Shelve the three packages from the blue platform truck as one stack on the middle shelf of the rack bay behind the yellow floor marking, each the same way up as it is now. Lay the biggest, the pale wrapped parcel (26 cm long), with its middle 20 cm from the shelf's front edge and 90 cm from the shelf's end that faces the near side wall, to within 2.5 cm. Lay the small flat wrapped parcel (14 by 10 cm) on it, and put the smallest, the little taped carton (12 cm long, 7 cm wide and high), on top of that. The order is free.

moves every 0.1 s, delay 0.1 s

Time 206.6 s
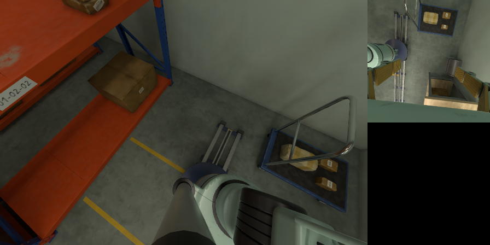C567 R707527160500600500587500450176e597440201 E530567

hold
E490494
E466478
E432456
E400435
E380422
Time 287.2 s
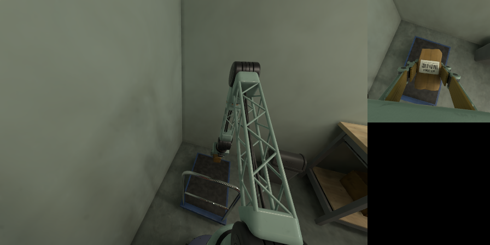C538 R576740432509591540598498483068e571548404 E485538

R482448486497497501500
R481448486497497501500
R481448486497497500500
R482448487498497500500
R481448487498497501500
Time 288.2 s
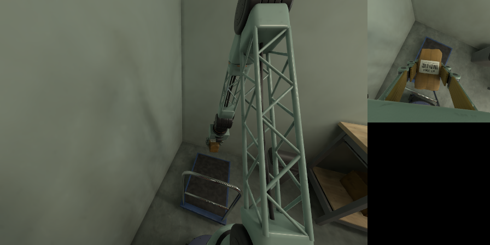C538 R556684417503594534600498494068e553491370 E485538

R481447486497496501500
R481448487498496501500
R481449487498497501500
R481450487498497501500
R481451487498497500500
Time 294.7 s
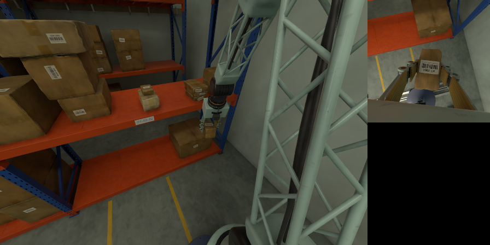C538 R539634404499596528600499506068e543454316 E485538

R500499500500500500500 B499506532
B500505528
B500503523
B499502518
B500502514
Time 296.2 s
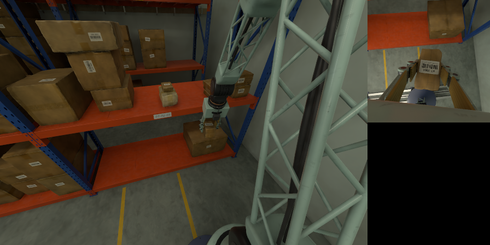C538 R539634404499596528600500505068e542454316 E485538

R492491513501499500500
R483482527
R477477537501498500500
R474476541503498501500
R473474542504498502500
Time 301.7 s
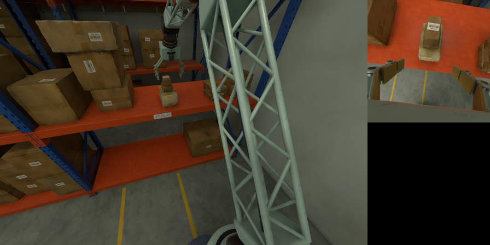C538 R472577486490593534596500528168e515475348 E485538

R512498457490500497500
R510499464491500497500
R509500471492500498500
R507499477493500498500
R504499484
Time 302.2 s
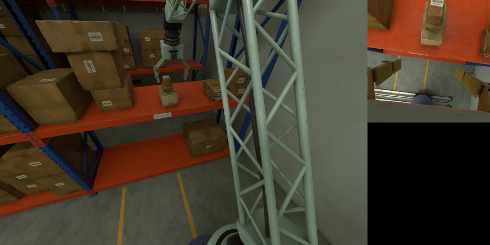C538 R477575466493597524596500528176e518467337 E485538

R501501492
R500501497
R500501501498500500500
hold
hold
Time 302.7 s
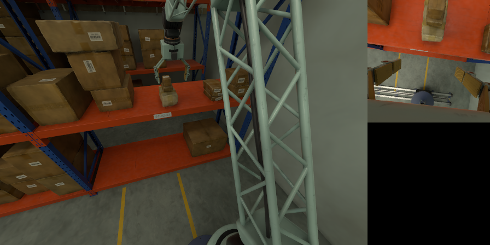C538 R478575462494598520596500528176e519466335 E485538

hold
hold
hold
hold
hold
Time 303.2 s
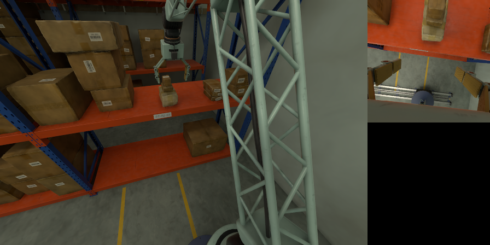C538 R478575462494598520596500528176e518467336 E485538

hold
hold
hold
hold
hold
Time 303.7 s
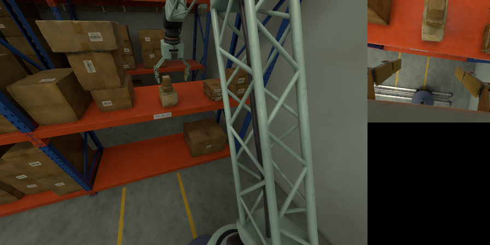C538 R478575462494598520596500528176e518467336 E485538

done
